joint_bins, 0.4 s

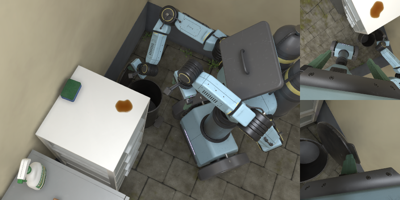R joints 87 63 -126 111 -145 78 42, 419 -458 605, 33 -58 -75, 34 -67 66, 0. L joints 150 -2 -115 66 -26 98 -122, 355 -39 1095, 0 0 -100, 0 -100 0, 110. Torso joints 64. Camera 741 375 2312, -20 -33 -92, -94 35 8

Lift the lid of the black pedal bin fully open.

128 128 129 124 129 125 125 0 128 128 128 128 128 128 128 255 128
